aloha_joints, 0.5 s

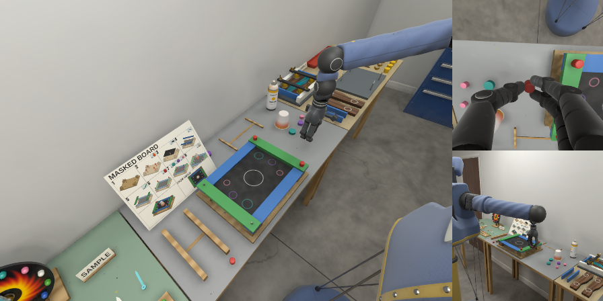R joints 78 86 -90 126 -82 -8 50, 485 -548 1042, 0 -1 -100, 18 98 -1, 8, tips 0 -16 176, 15 14 178, -15 15 178. Torso joints 884. Base. Camera 375 257 1773, 41 -53 -74, -83 -55 -7
[1.369, 1.494, -1.571, 2.192, -1.424, -0.144, 0.875, 0.05, 0.000, -0.016, 0.176, 0.015, 0.014, 0.178, -0.015, 0.015, 0.178, 0.884, 0.000, 0.000, 0.000]

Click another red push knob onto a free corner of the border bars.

[1.461, 1.288, -1.672, 2.311, -1.449, -0.165, 1.200, 0.00, 0.000, -0.007, 0.173, 0.015, 0.008, 0.176, -0.015, 0.006, 0.175, 0.885, 0.000, 0.000, 0.000]
